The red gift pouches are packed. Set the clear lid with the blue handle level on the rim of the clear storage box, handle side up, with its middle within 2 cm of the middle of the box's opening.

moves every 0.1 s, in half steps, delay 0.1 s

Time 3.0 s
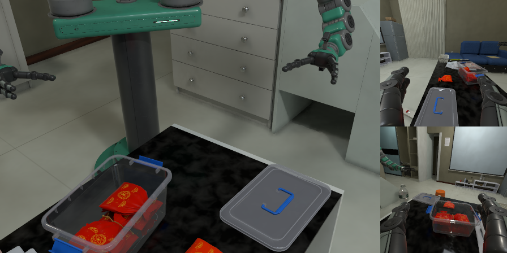C534 R386621488591510460462485409126t500425646i512574647m488574647e305558540 L587629511443507418418504557126t500575645i512426647m488426647e607570593

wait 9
L498502497502500499500t500499500i500501500m500501500
L492514479505500494500t500494500i500506500m500506500
L484530460512500489500t500488500i500512500m500512500
L474548440519500482500t500488500i500512500m500512500
L470560428525498477500t500490500i500511500m500511500
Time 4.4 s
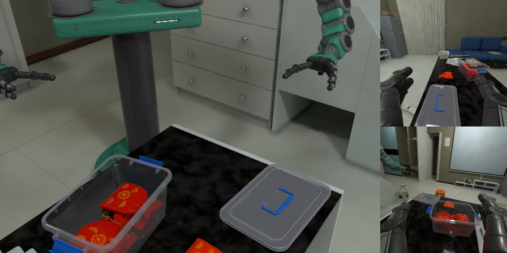C534 R386621488591510460462485409126t500425646i512574647m488574647e305558540 L585634506443515419418505558114t500566646i512435647m488435647e605569589

L467568423526498474500t500493500i500511500m500511500
L468572425527498473500t500495500i500511500m500511500
L469574426527496473500t500495500i500511500m500511500
L469574429527496473500t500494499i500511497m500511497
L468578432527496473500t500493500i500511493m500511493
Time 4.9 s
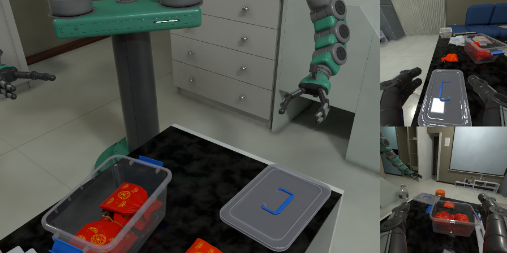C534 R386621488591510460462485409126t500425646i512574647m488574647e305558540 L577653486451544425420510559087t500556646i512451647m488451647e594568567

L472582434527496473500t500492500i500512488m500512488
L472586437527498473500t500491498i500512487m500512487
L473586438527498473500t500491494i500511490m500511490
L475588441527496473500t500491491i500510495m500510495
L475594449527496473500t500490488i500509498m500509498
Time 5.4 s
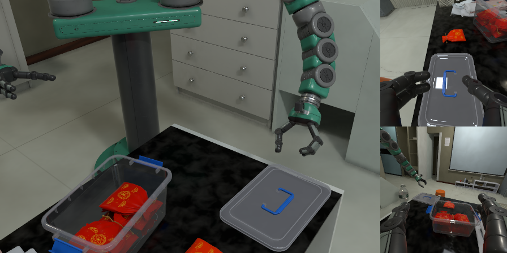C534 R386621488591510460462485409126t500425646i512574647m488574647e305558540 L570675469463570438423514562055t500542642i512471631m488471631e578574546

L477598455526496471500t500489489i500505500m500505500
L484594460523496471500t500491493i500505500m500505500
L486586471521496475500t500493497i500505500m500505500
L490570480516496478500t500494499
L497548492511496485500t500494500
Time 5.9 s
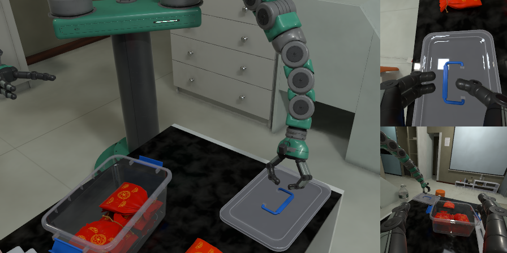C534 R386621488591510460462485409126t500425646i512574647m488574647e305558540 L565700460481587455425517564032t500528630i512480631m488480631e561589529

L499530498507498490500t500493500
L500514500
L500508500t500500499
Lt500499499i500502499m500502499
Lt500499500i500500501m500500501
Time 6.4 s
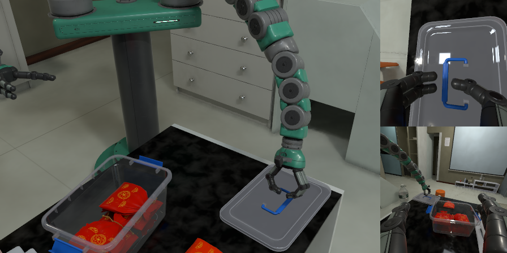C534 R386621488591510460462485409126t500425646i512574647m488574647e305558540 L565706459487590459426518564023t500522629i512481630m488481630e556595525

Lt500498500i500501500m500501500
Li500499500m500499500
L501504502t500499500
L503524498
L506544495
L505546497
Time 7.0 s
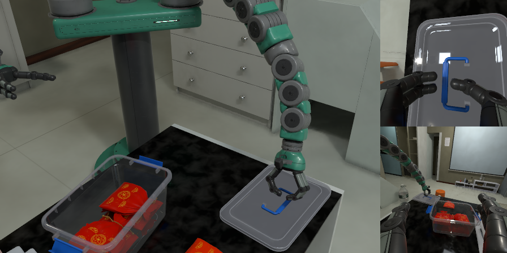C534 R386621488591510460462485409126t500425646i512574647m488574647e305558540 L565709459486590459426518565022t500520629i512481630m488481630e555597525

L503536500499498498500
L500522497
L499514498
L500508500
hold
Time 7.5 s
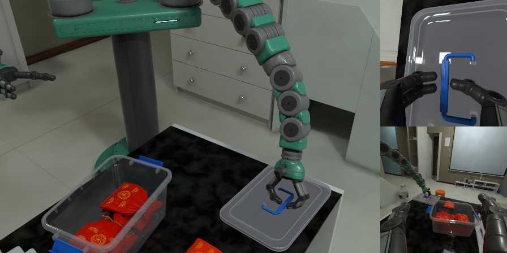C534 R386621488591510460462485409126t500425646i512574647m488574647e305558540 L566715459487590459425519564020t500519628i512481630m488481630e554607526

Lt500501502
hold
Lt500499502i500502500m500502500
Lt500497501i500505500m500505500
Lt500497501
Lt500497501i500505500m500505500
Lt500501501i500505500m500505500
Lt500503501i500505500
Li500505500m500504501
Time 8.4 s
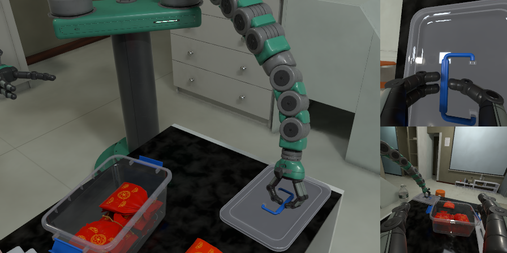C534 R386621488591510460462485409126t500425646i512574647m488574647e305558540 L566715459487590459425519564011t500515629i512487630m488487630e554606526

Li500505500m500499500
Li500505500
Lt500499501i500499500m500500501
Lt500498500i500500499m500502500
Lt500496499i500501499m500504499
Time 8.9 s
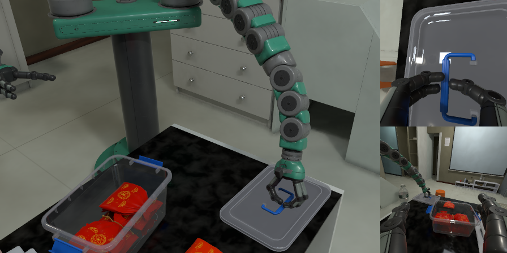C534 R386621488591510460462485409126t500425646i512574647m488574647e305558540 L566715459487590459425519564009t500517629i512493630m488488630e554607526

L498504501
L497498500498500497500i500502499m500504499
L497490500495500494500t500497499
L496480501493500493500i500501500
L495474506493500493500t500498500i500500501
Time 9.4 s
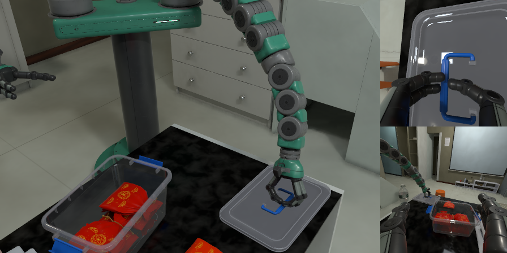C534 R386621488591510460462485409126t500425646i512574647m488574647e305558540 L566714459490589456426523563007t500515629i512494629m488488630e554605526

L495474506493500490500t500499500m500503499
L493480507494500492500
L495488506497500495500t500498499m500503499
Lt500497499i500501500
L498498501m500503500
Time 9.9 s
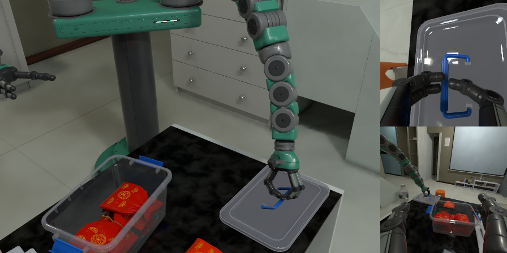C534 R386621488591510460462485409126t500425646i512574647m488574647e305558540 L564709460496587451428531562006t500515629i512494630m488489630e555597529

hold
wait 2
L498500501t500499499m500502499
Lt500500499m500500499
Lt500501500i500499500m500499500
Lt500502500i500498500m500498500
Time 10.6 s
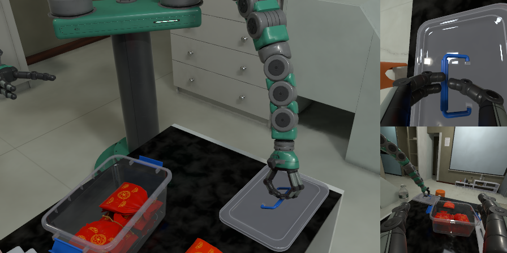C534 R386621488591510460462485409126t500425646i512574647m488574647e305558540 L564709460496587452428531562006t500515630i512495630m488489631e555596529

Lt500503500i500497500m500497500
Lt500504500i500496500m500496500
Lt500508501i500487501m500492500
Li500486501m500492500
Lt500503500
Lt500500499
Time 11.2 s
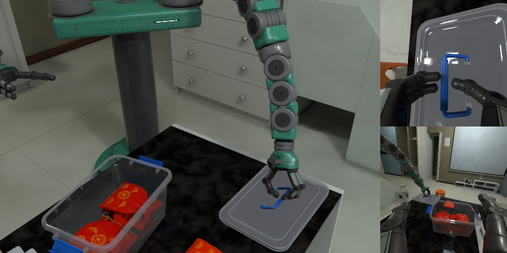C534 R386621488591510460462485409126t500425646i512574647m488574647e305558540 L564709460496587452428531562023t500523630i512484631m488482631e555596529

hold
hold
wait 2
L502510496502498503500
L506528495508496511500
L514538495512494516500
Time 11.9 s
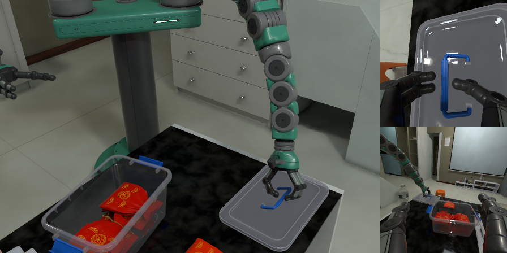C534 R386621488591510460462485409126t500425646i512574647m488574647e305558540 L564710460494588453427528562027t500523629i512479631m488479631e554599527

L529526489
R500500500 L533508484504498502500
L511484492
L490470507499498496500
R500500500 L478472518501498494500
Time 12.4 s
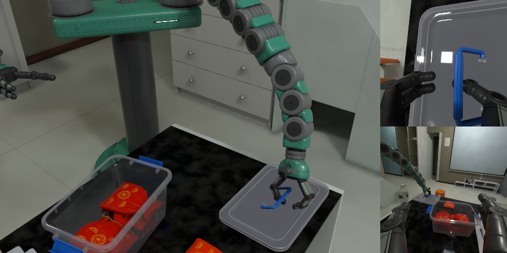C534 R386621488591510460462485409126t500425646i512574647m488574647e305558540 L569713457490590458424520561027t500523629i512479631m488478631e554606526

L475480520501498494500
L472494520
L469504525502500496500
L466500524502500496500
L464494528502498496500
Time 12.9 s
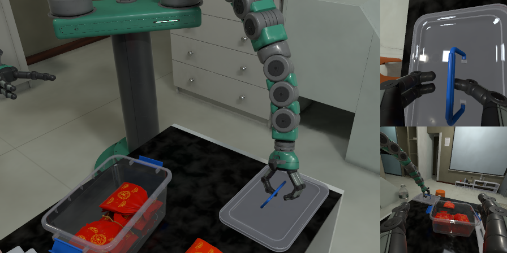C534 R386621488591510460462485409126t500425646i512574647m488574647e305558540 L563710462495590457424524560027t500523629i512479631m488478631e552595525

L472482523502498496500
L480478520502500496500
L491480509
L496490505
hold
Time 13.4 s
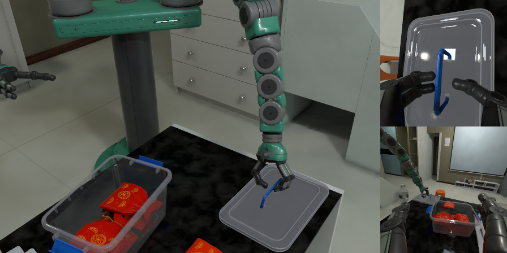C534 R386621488591510460462485409126t500425646i512574647m488574647e305558540 L557706468499590457424527559027t500523629i512478631m488478631e548588527

hold
L498502501
hold
hold
hold
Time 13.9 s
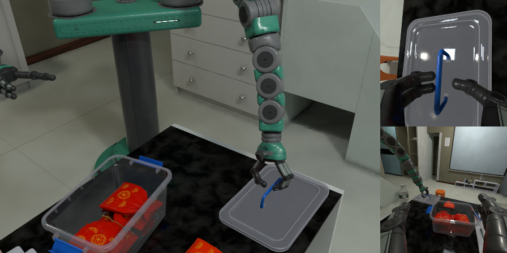C534 R386621488591510460462485409126t500425646i512574647m488574647e305558540 L556706468498591458424526560027t500523629i512478631m488478631e548587527

L498502501
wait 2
Lt500498500i500501500m500501500
L499500498t500493500i500505500m500506500
L496500498500498500500
Lt500496500i500506500m500506500
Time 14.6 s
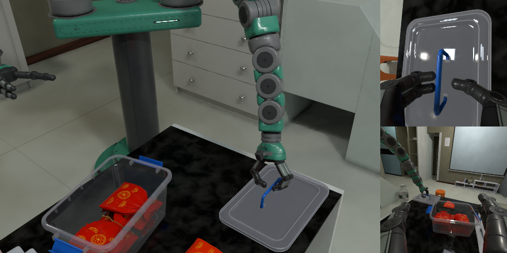C534 R386621488591510460462485409126t500425646i512574647m488574647e305558540 L556706468498591458424526560024t500521630i512480631m488480631e548587527

Lt500498500i500506500m500506500
Lt500498500i500506500m500506500
Lt500497500i500506500m500506500
Lt500497500i500506500m500506500
Lt500496500i500500499m500506500
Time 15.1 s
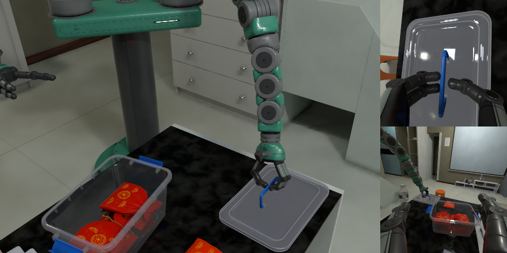C534 R386621488591510460462485409126t500425646i512574647m488574647e305558540 L556706468499591458424526559010t500515630i512488631m488489631e548587527

Lt500496499m500506499
L500500500t500500499i500501499m500501499
L500492500t500496497i500506498m500505497
L500478500t500491493i500511495m500509493
L500458500t500487491i500512494m500512492
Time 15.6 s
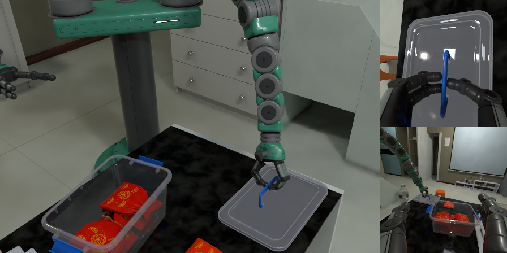C534 R386621488591510460462485409126t500425646i512574647m488574647e305558540 L555705468498591458424526559004t500513629i512491630m488493631e547587527

L500442500m500510493
L502440499t500487493m500511494
L503450498i500511494
L499470498t500488493
L500482500
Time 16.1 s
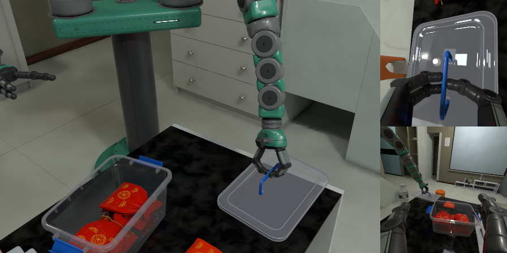C534 R386621488591510460462485409126t500425646i512574647m488574647e305558540 L556693468499591458424526559001t500511628i512492630m488494630e546575527

hold
L502496499
hold
hold
hold
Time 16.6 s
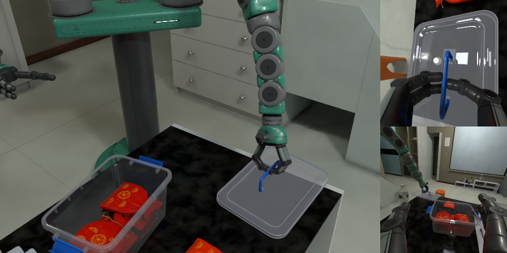C534 R386621488591510460462485409126t500425646i512574647m488574647e305558540 L555691468498591458424526559001t500511628i512492630m488494630e546573527

hold
hold
L502498499
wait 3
L486476498
L470450492500498500500
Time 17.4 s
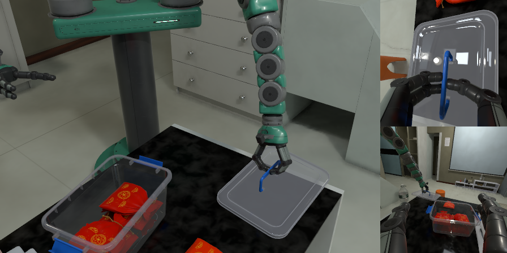C534 R386621488591510460462485409126t500425646i512574647m488574647e305558540 L556691468498591458424526559001t500511628i512492630m488494630e546573527

L453426487500496500500
L440418484500496500500
L430412479499496498500t500488493i500512492e414424493
L420420478500494500500
L413430479500494500500
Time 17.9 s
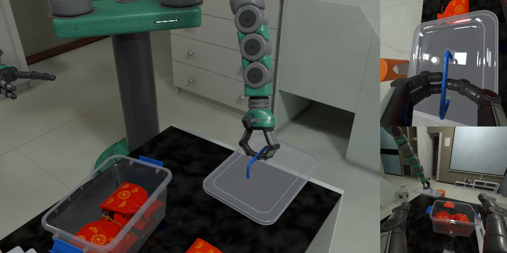C534 R386621488591510460462485409126t500425646i512574647m488574647e305558540 L543673464500590457422527556001t500511628i512492630m488494631e530556526

L405440477
R500500500 L401450472500496500500
L395458470500494500500
L391470472500494500500
L393478474500494500500
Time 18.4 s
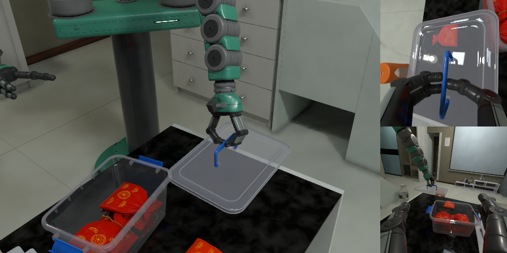C534 R386621488591510460462485409126t500425646i512574647m488574647e305558540 L519658458502590456420528553001t500511628i512493630m488494631e506543523

L391484472
L392488469500496500500
L392492467500494500500
L389498469498494501500
L390502471498494501500
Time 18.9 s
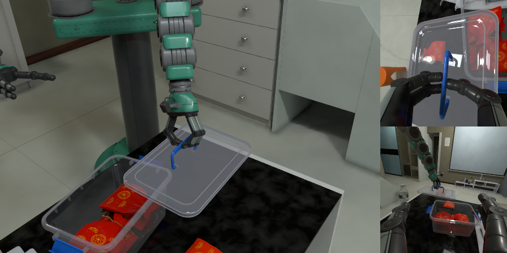C534 R386621488591510460462485409126t500425646i512574647m488574647e305558540 L490653451505590457418528549001t500511628i512493630m488494631e483543522

L391504468498494501500
L392508469
L389506469497496500500
L394512473497494500500
L395512470t500489494
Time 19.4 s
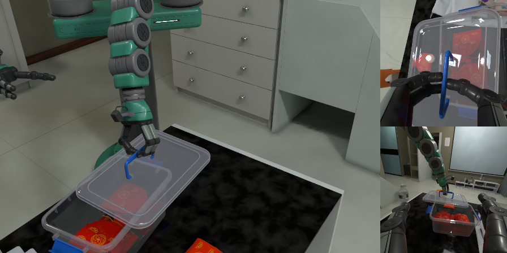C534 R386621488591510460462485409126t500425646i512574647m488574647e305558540 L461655443508590456415529545001t500511628i512493630m488494631e467550519

L411514475498496501500
L431516483
L455514488498498501500
L475514493
L490506497
